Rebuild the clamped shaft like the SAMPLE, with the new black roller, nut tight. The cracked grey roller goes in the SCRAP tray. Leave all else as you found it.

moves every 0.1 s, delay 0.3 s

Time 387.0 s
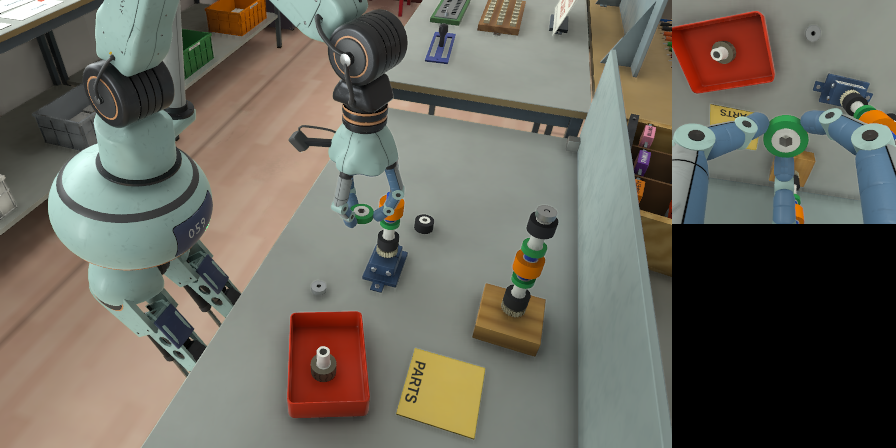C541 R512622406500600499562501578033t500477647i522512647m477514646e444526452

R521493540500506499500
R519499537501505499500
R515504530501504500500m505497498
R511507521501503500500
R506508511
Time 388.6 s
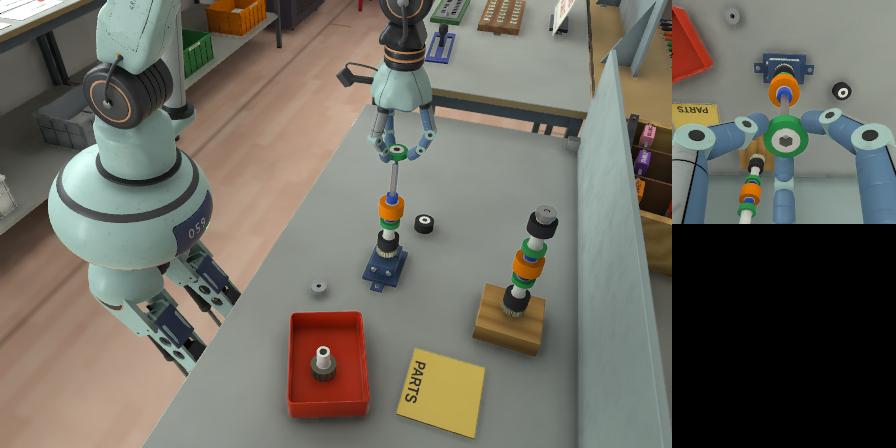C541 R526619435500600500574500567033t500477647i522512647m477513646e447526459

R500505500
R500505500
R500505500
R500505500
R500505500
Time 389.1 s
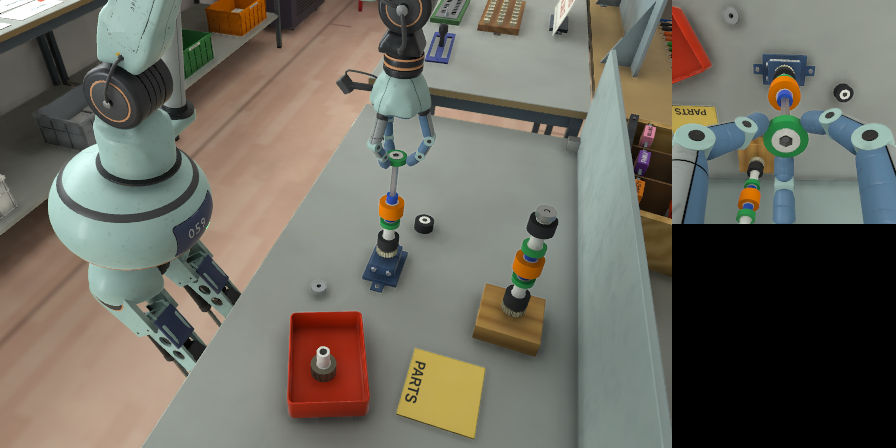C541 R526622435500600500574500567033t500477647i522512647m477513646e448527459

R500505500500501500500
Ri494499498m505498499
hold
hold
R500504500
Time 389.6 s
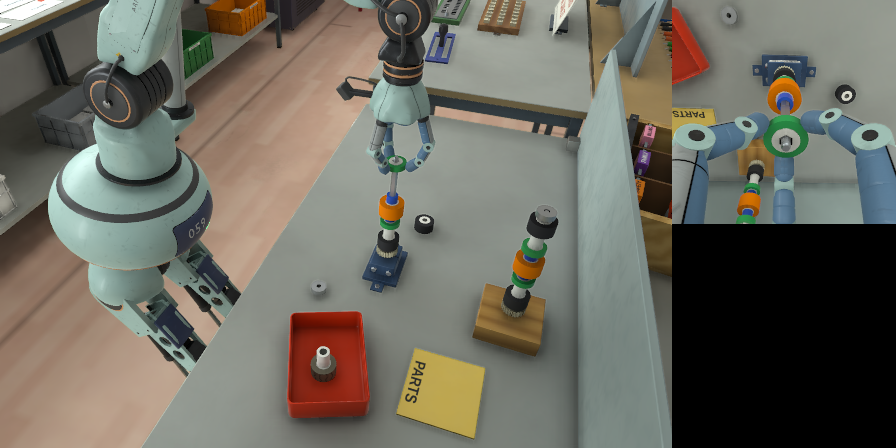C541 R526624435500600500574500567033t500477647i522512647m477513646e449527459

R500510500
R501519500
R501525500
R500525500
R500521500
